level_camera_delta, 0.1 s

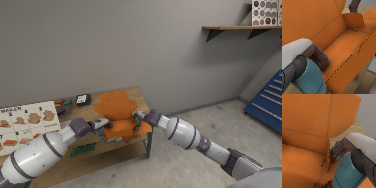R -46 657 475, -41 91 -5, -12 0 99, 98, tips 19 -2 153, 30 116 154, 6 116 155. L -262 673 410, 10 99 -1, -24 2 -97, 90, tips 22 -1 153, 30 -113 155, 6 -110 153. Base. Head -15 37. Camera 1535, 0 60 80, 100 0 0

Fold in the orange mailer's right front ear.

R457499498502498494498t503502501i500500500m500499500 L500511498496500499502t500499500i500500500m500495502 B500500500
